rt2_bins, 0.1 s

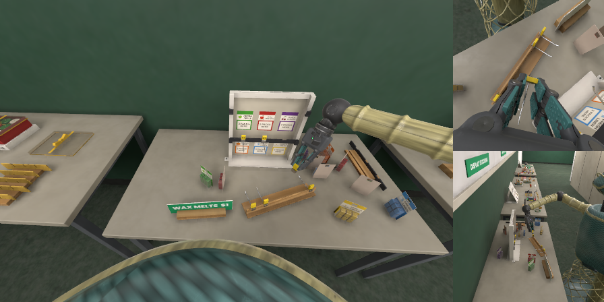R 660 42 171, -41 16 -90, 36 93 0, 19. Base. Head 33 45. Camera 119 44 693, 59 39 -71, 55 -84 0

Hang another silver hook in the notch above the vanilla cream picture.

0 130 131 132 128 128 101 225 128 128 128 128 128
